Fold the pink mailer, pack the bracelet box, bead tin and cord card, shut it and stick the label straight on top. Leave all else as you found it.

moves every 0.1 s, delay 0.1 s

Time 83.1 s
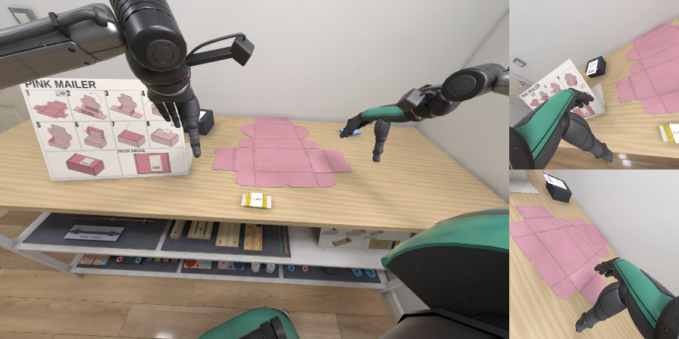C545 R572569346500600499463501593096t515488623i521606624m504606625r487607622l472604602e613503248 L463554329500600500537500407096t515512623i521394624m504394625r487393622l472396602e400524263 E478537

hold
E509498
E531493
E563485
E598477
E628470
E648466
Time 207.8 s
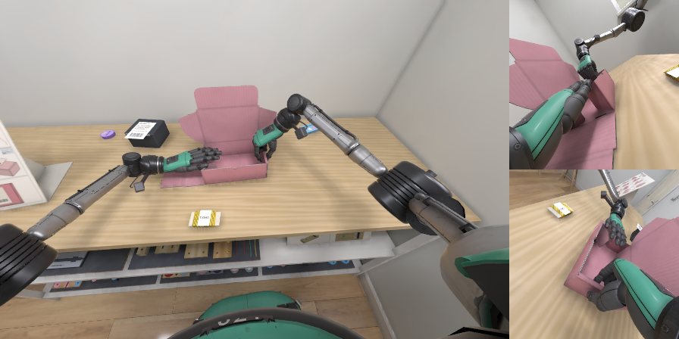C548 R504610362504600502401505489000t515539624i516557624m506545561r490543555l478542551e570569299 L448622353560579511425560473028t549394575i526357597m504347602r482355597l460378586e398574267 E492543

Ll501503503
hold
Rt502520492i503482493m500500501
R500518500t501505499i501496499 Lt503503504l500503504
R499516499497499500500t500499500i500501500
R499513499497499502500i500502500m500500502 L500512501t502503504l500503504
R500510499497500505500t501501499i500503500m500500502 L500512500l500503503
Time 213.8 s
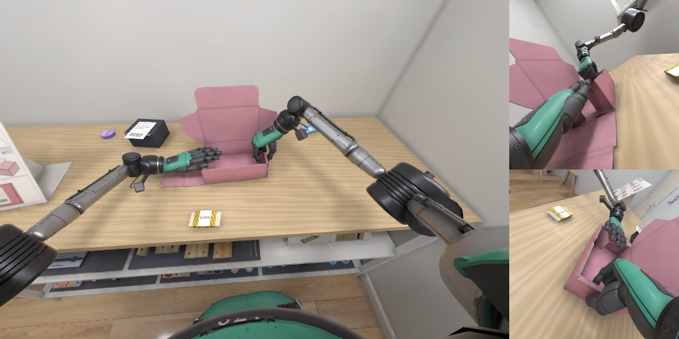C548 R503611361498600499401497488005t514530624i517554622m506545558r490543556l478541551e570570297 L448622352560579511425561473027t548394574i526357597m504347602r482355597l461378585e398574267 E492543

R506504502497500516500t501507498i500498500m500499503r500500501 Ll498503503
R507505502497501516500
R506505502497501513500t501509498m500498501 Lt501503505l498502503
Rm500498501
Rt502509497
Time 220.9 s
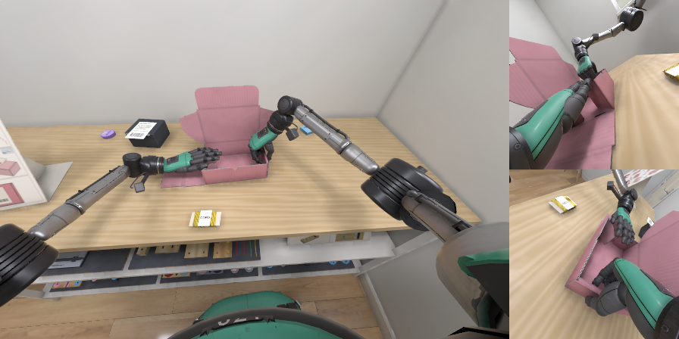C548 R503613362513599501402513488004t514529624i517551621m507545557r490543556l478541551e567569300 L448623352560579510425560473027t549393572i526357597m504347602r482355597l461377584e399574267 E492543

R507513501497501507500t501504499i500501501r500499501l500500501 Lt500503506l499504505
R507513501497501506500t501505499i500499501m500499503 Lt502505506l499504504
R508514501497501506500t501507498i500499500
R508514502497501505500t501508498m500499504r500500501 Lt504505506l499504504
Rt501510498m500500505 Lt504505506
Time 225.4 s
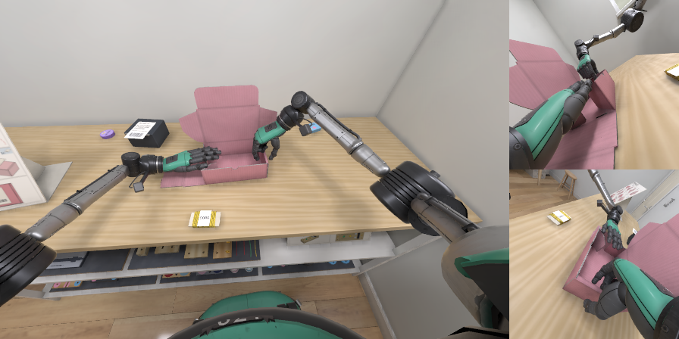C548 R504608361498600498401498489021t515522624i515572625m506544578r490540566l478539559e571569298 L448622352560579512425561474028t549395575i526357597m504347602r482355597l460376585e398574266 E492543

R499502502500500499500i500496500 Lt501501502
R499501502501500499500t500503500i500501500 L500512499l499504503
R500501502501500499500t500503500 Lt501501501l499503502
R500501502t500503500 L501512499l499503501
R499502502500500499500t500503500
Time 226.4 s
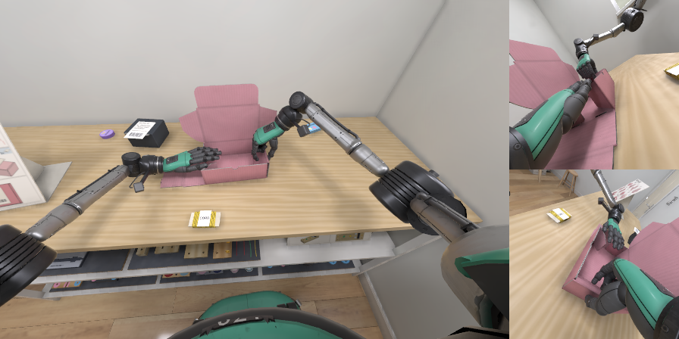C548 R504609361500600499401500488011t515530624i515570626m506544575r490540566l478539559e570569297 L448622352560579511425560473027t549394573i526357597m504347602r482355597l460378584e398574266 E492543

R500506501t501507498i501490498m500500497r500500497l500501498 Lt500503504l500503504
R501505501t501512497i501487497m500500497l501500497 Lt502504505
Rt501512497m500500497r500500497l501501497 Lt502504505l500505506
Rt502513496m500500497r500500497l501501498 L500510500t501503506
Rt502513496i501495499m500500497r500500497l501501498 Ll499504505
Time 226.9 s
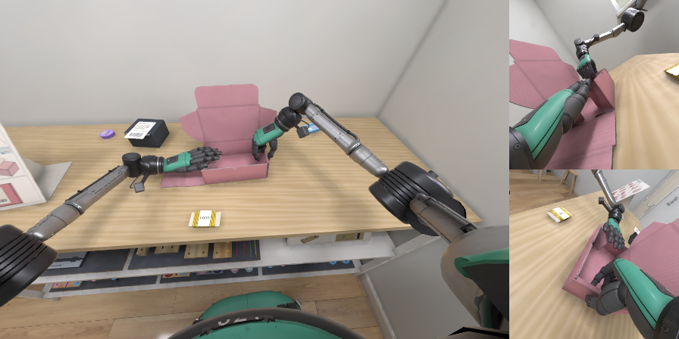C548 R504609361500600500401500488007t515532624i516563624m506545572r490540563l479539557e570569297 L448623352560579511425561473027t549394573i526357597m504347602r482355597l460377584e398574266 E492543

Rm500500497r500500497l500500498 Ll500503504
Rt501512497i500496499m500500497r500500497l500500498 Lt500504505l499503504
Ri500495499m500500497l500500498 Lt502505505l500504505
Rm500500497r500501497l500501498 Lt504506506l499505506
Rt502509497l500501498 Lt503504506
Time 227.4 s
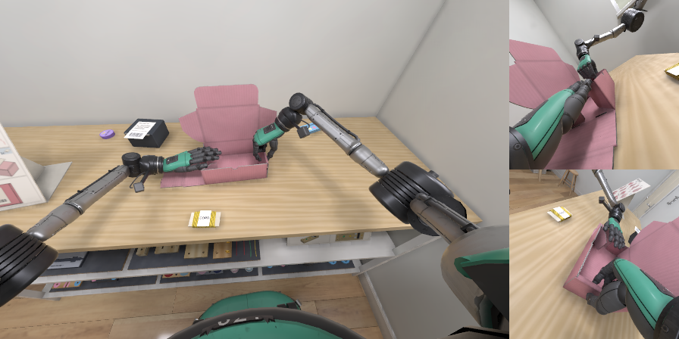C548 R504609361500600500401500488003t515536623i516561624m506546566r490540559l479540554e570569297 L448622352560579511425561473027t550394574i526357597m504347602r482355597l460376584e398574266 E492543

Rt502510497i501494498m500499498 Ll499505505
Rm500499498r499501499l500501499 Lt501503505
Lt503505505l499505505
R498505501t502510497i501496499r500502499 L500511499t502505505
R497509500 Lt505506505
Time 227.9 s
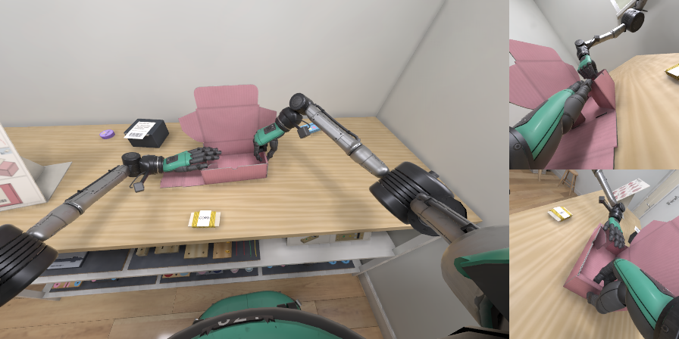C548 R504610361500600500401500489000t515537623i516559624m507545563r490542556l478542551e570569297 L448622352560579511425561473028t551394574i526357597m504347602r482355597l460378586e398574266 E492543

R497511500 Lt503504505l499504504
R498513500t501509497
R498514500
R498515500i500499500 Lt501503504
R499515500i500496499 Lt501503504
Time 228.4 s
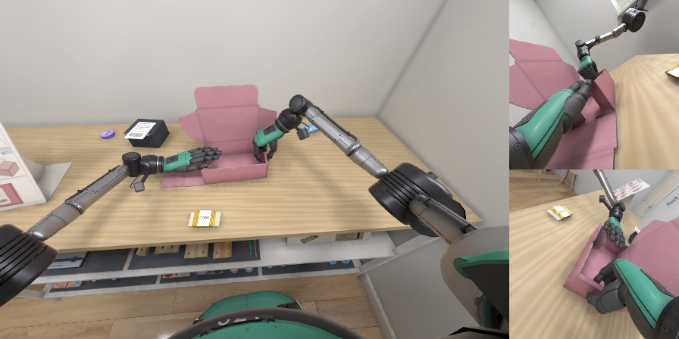C548 R504611362500600500401500489001t516536623i517557623m507546561r490543556l478542551e570570298 L448622352560579511425561473028t550395575i526357597m504347602r482355597l460378586e398574267 E492543

R499516500 Ll499503503
R500517500 Lt501502504
R500518500
Ll500503503
Lt503504503
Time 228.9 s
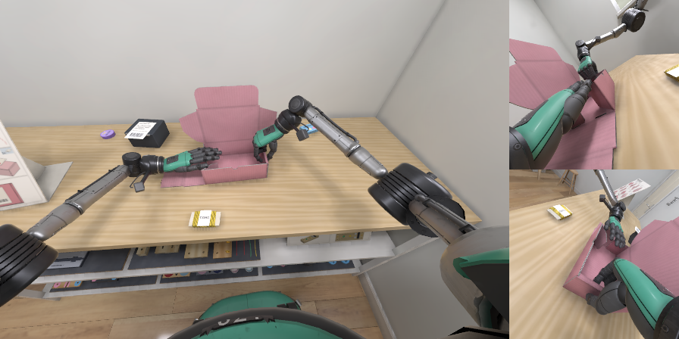C548 R504611362500600501401500488001t516534624i517555623m507546560r490543556l478542551e570570298 L448622352560579511425561473028t549394575i526357597m504347602r482355597l460378586e398574267 E492543

Lt503504503
Lt505504503
hold
Lt504503504
L499511500t503503504
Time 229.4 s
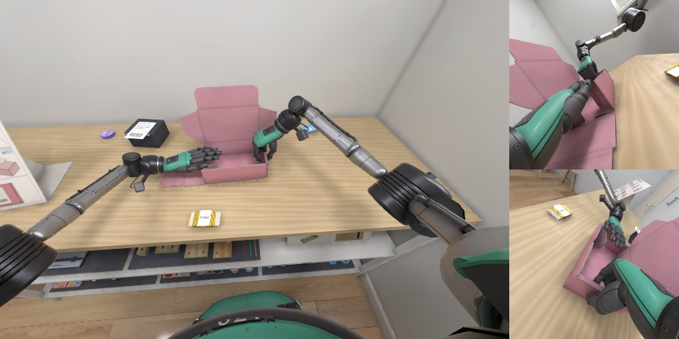C548 R504611362500600501401500488001t516534624i517555623m507546559r490543556l478542551e570570298 L448622353560579511425560473028t549395574i526357597m504347602r482355597l460378586e398574267 E492543

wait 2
Lt503503504
R501518500
R501519500 Ll500503503
R501520500
R501521500
R502522500 L500512501t504504504l500503504
R502523500
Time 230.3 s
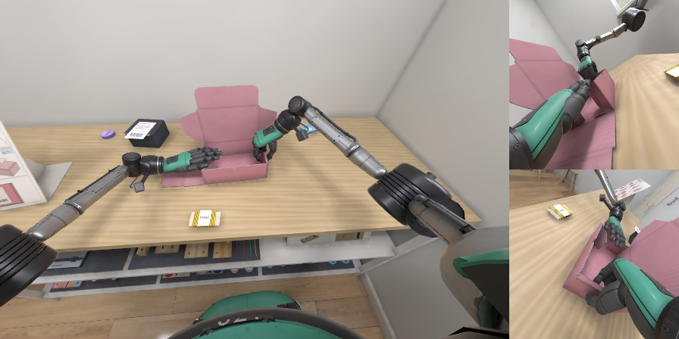C548 R504611362500600502401500488001t516533624i517555623m507545559r490543556l478542551e570570298 L448622352560579511425560473027t549394574i526357597m504347602r482355597l460378586e398574267 E492543

Lt505504504l500503504
Ri500499499 Ll500503503
Ll500503503
hold
hold
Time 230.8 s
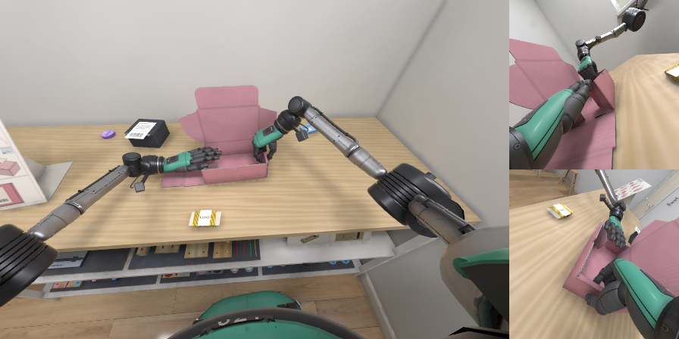C548 R503611362500600502401500488002t516533624i517555622m507545559r490543556l478542551e570570298 L448622353560579511425560473028t549394574i526357597m504347602r482355597l460377585e398574267 E492543

Lt505504504l500503504
Rt502521493i502491497m500500505r499500501
Rt503531487i503482491
Ri503482491
Rt503532486i502482491m500500504r500500499 Lt506505504l500504504
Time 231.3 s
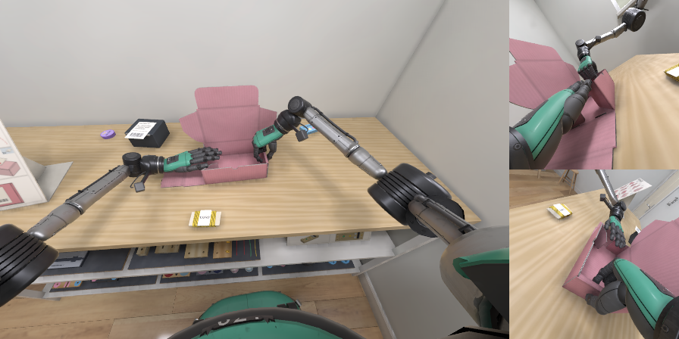C548 R504611362500600502401500488001t516534624i519553622m507545559r490543557l478542551e570570298 L448622353560579511425560473028t549394574i526357597m504347602r482355597l461376584e398574267 E492543

hold
Ll499504504
Lt505504504
Lt504503504
R503523500497500499500 Lt504504504
Lt503503504
R502524500497500499500
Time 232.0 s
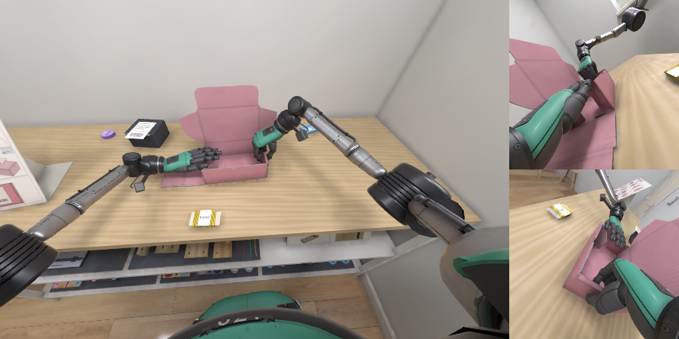C548 R504611362500600502401501488000t516534624i518553622m507545559r490543556l478542551e570570298 L448622353560579511425560473028t549394574i526357597m504347602r482355597l460377585e398574267 E492543

R502524500497500499500 Lt503503504
R502524500497500498500
R502525500
R502525500498500498500
R502525500498500498500 Ll499504504
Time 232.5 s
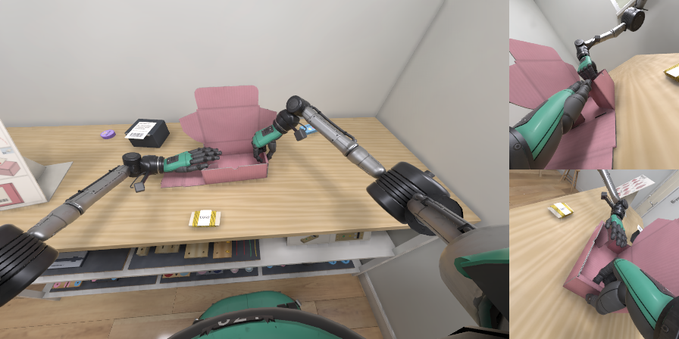C548 R504612362503600502401503488000t515534624i518553622m507545558r490543556l478542551e569570299 L448622353560579511425560473028t549394574i526357597m504347602r482355597l460377585e398574267 E492543

hold
hold
Ll499504505
hold
hold
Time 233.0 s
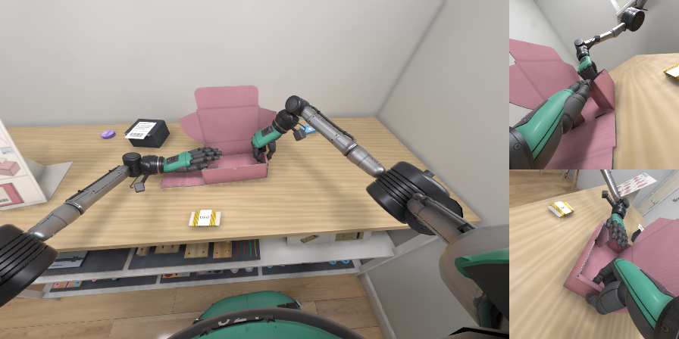C548 R503612362504600502401504488000t516534624i518553622m507545558r490543556l478542551e569570299 L448622353560579511425560473028t549394574i526357597m504347602r482355597l460377585e398574267 E492543

Lt503503504l500504504
hold
R502526500
Lt503504504l500504504
hold
R503527500 Lt504504504
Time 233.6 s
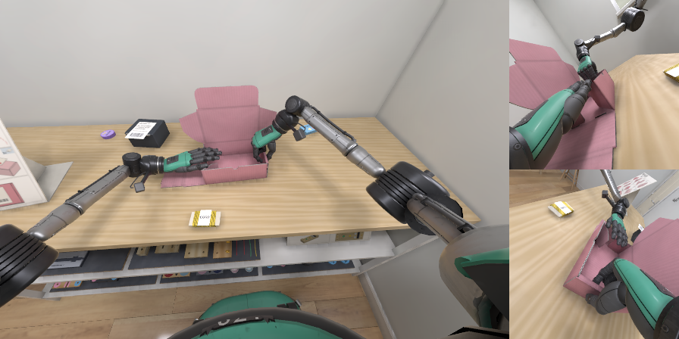C548 R503612363504600503401504488000t516534624i518553622m507545558r490543556l478542551e569570299 L448622353560579511425560473028t549394574i526357597m504347602r482355597l460378586e398574267 E492543

hold
Lt503503504
hold
R503528501 Ll500503504
hold
Ll500503504
L500513502l500503504
Ll500505505
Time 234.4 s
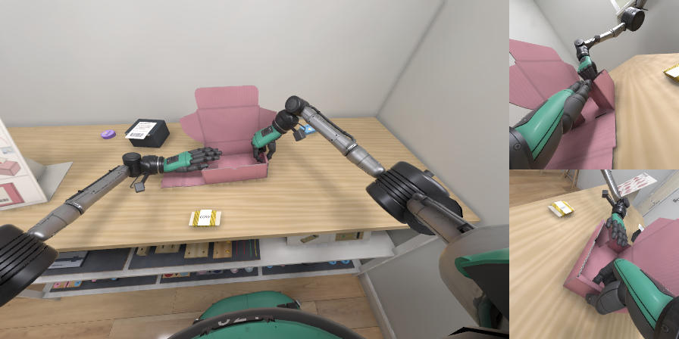C548 R504612363504600503401504488000t516534624i518552622m507545558r490543556l478542551e569570299 L448622353560579511425560473028t549394575i526357597m504347602r482355597l460377585e398574268 E492543

Ll500506506
Ll500506506
Ll500503504
hold
R503527500
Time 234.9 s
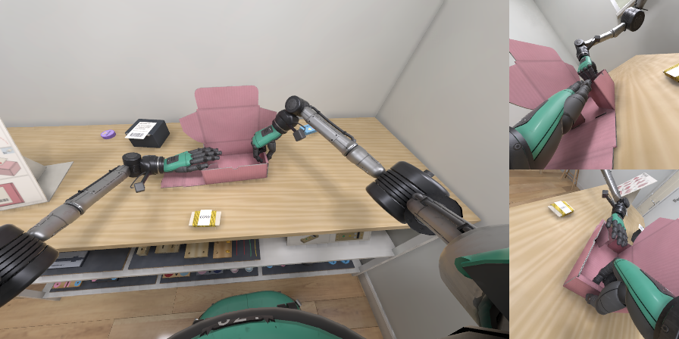C548 R504612363504600503401504488000t516534624i518552622m507545558r490543556l478542551e569570299 L448622353560579511425561473028t549394575i526357597m504347602r482355597l460377585e398574268 E492543

R503523500 Ll500505505
R503520501 Lt503503503l500504504
R502519501 Ll499505505
hold
Ll499504504
L500513500t502502502l498505505
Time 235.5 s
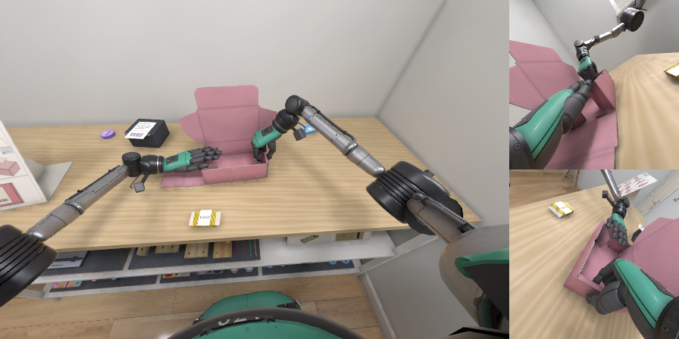C548 R504612362504600502401504488000t515534624i518553622m507545558r490543556l478542551e569569299 L448622353560579512425561474028t549395575i526357597m504347602r482355597l461377585e398574267 E492543

Lt501501502l498504504
hold
R502518501 L499507500l499503503
R502517501 L496496500496500503500t502501501
R502515501 L488487499496501505500
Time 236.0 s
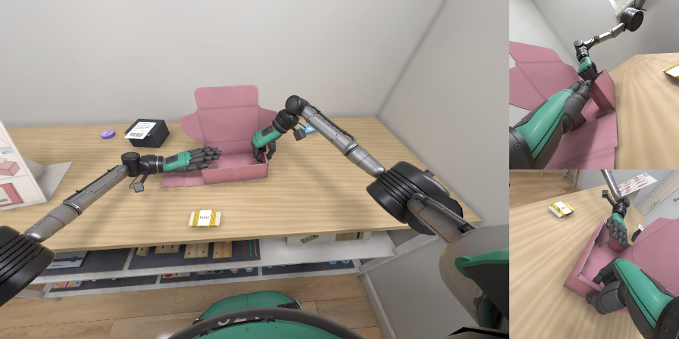C548 R504611362504600502401504488000t515534624i518552622m507545558r490543556l478542551e569569299 L448621352559580512425560474028t549395576i526357597m504347602r482355597l460378586e398574266 E492543

R502514501 L477482497498501507500t503501499l500502501
L463480495499502509500t504500499l500500498e478479492
R502513500 L452481493500502511500t504500498l500497496e477476491
L446483493500503513500t503500499l500496495e479475492
R501512501 L445484492500503514500e482477492
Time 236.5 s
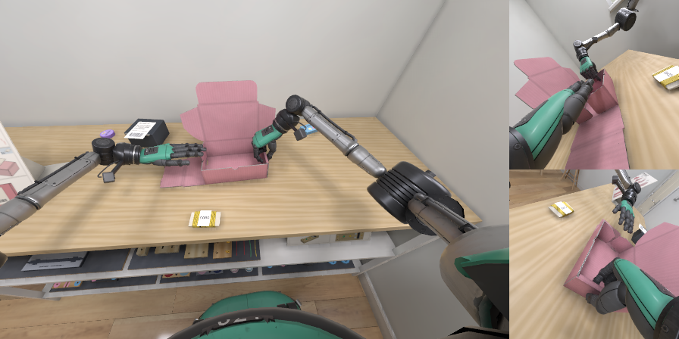C548 R504611362504600502401505488000t515535624i518553622m507545559r490543556l478542551e570569298 L431612349547588510416548475029t554396575i526357597m504347602r482355597l460382591e388566262 E492543

L457487494500503511500t501500500l500496496
L477493497
hold
Ll500498497
Lt501500500l499498497
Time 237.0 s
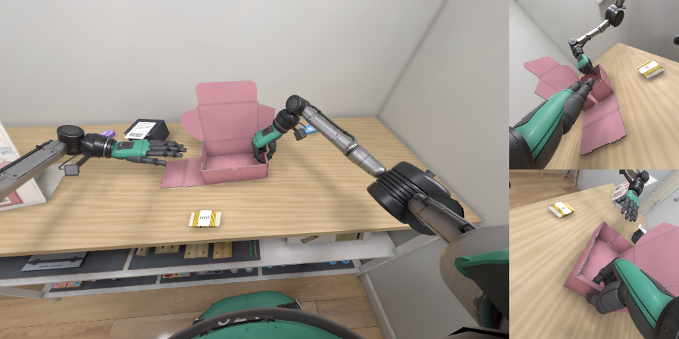C548 R504611362504600502401505488000t515535624i518553622m507545559r490543556l478542551e570569298 L416608346537593509410538478029t556396575i526357597m504347602r482355597l460378587e383559259 E492543

L501502502500500501500
Lt501500500l499498497
Lt503502501i499501502m500501501l500499499
Lt517517510i496509510m500522517r500509508
Lt521546528i492522519m499569522r502547523l502519513
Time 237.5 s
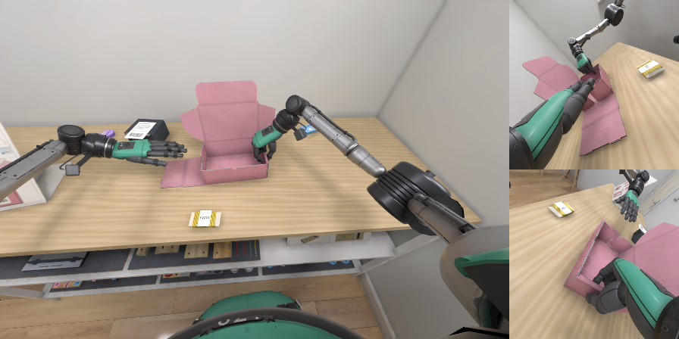C548 R504611362504600502401505488000t515535624i518553622m507545559r490543556l478542551e570569298 L417608346536593509410537478030t558398575i526357598m504348603r482355598l460378587e383559259 E492543

Lt501574543i491530522m501600491r506590505l511561514
Lt460589541i493528517m502581459r507590466l517579485
Lt445571523m503541452r505556450l514559461
Lt455540507l511523463
Lt479522497m501502491r501502488l505503484
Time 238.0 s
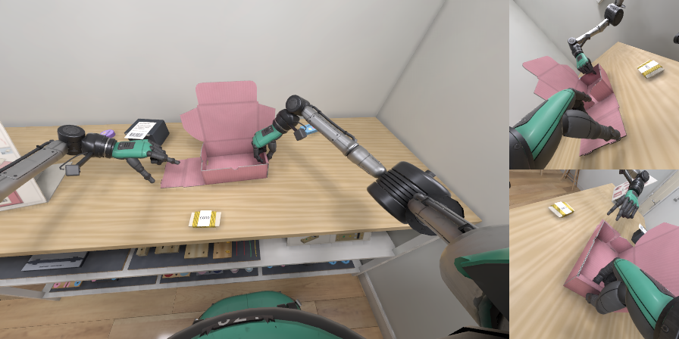C548 R504611362504600502401505488000t515535624i518553622m507545559r490543556l478542551e570569298 L417608346536593509410537478059t533498626i515393623m506455579r490460575l477461571e383559259 E492543

Lt492510497r500500494l502500494
Lt494506498m500500499l501499496
Lt495502499r500500498l500500498
Lr500500499l500500498
Ll500500499
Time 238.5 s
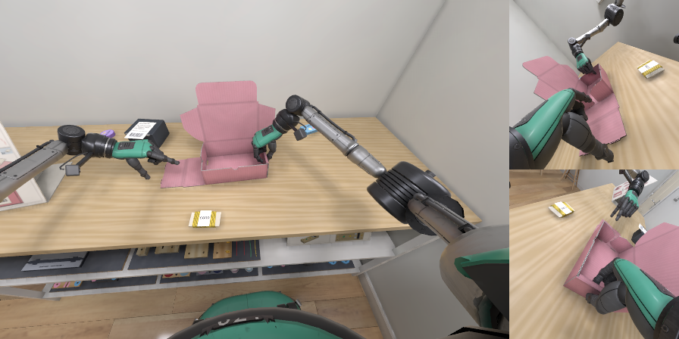C548 R504611362504600502401505488000t515535624i518553622m507545559r490543556l478542551e570569298 L417608346536593509410537478072t516512623i515394623m506456575r490460567l479461561e383559259 E492543

hold
hold
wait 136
R501506501499500501500t502525490i502485493m500500502
R502510500498500502500t501510497i501494498
R502511500498500503500t500499500i501500500m500500501
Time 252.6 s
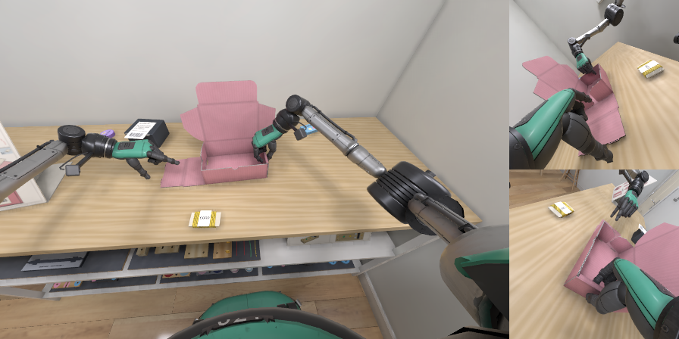C548 R504611362504600502401504488000t515535624i517553622m507546559r490543556l478542551e570569298 L417608346536593509410537478073t516513623i515394623m506456575r490460566l479461560e383559259 E492543

R503511500498501503500t500499500i500501500
R502510500498500503500t500499500i500502500m500500501
R502509500498500502500
Rt500500499i499502500m500499502r500500501l500500501
Ri499500500 L500500501
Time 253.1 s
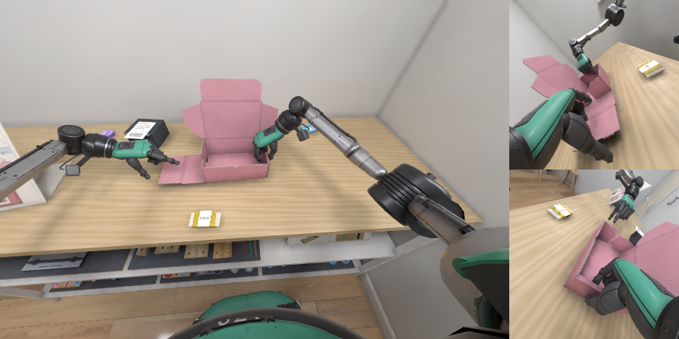C548 R504612361499600500401499488004t515531624i518555623m507545557r490543556l478542551e570570297 L417608346536593509410537478073t516513623i515394623m506456575r490460566l479461560e383559259 E492543

Ri500499500m500499503
Rm500500504
Rm500500505
R501506499499500501500t501502500m500499505
Rm499500506
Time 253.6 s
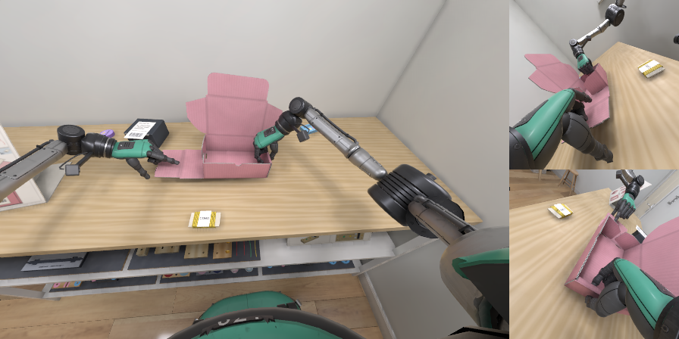C548 R504613361500600500401500488005t515530624i517554623m507545558r490543557l478542552e570570296 L417608346536593509410537478073t516513623i515394623m506456575r490460566l479461560e383559259 E492543

hold
Rt501504499m499500506
hold
R500502500t501505499m500500502r500499500
Rm501500499
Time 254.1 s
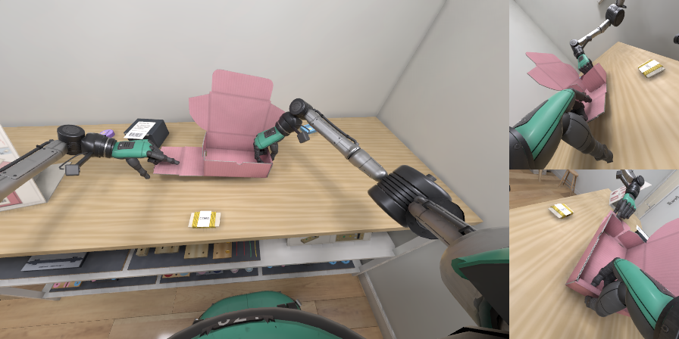C548 R504613361499600500401499488005t515529624i518554623m506545564r490543557l478542552e570571296 L417608346536593509410537478072t516513623i515394623m506456575r490460566l479461560e383559259 E492543

Rt501505499m501499497
R500502500t501506499r500499501
R500503500m500500498
R500504500m500501498
R500505500t501507498m500501498
